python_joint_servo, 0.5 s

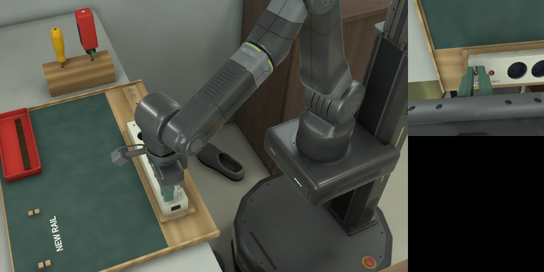R joints -17 33 79 0 67 21, 564 84 80, 0 0 -100, -8 -100 0, 8. Torso joints 302. Camera 789 701 910, -32 -63 -71, -89 45 0
arm.servo_j([-0.291, 0.579, 1.387, 0.004, 1.175, 0.366])
arm.gripper.move(0.008)
torso.move(0.302)

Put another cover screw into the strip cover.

arm.servo_j([-0.285, 0.583, 1.387, 0.004, 1.172, 0.360])
arm.gripper.move(0.000)
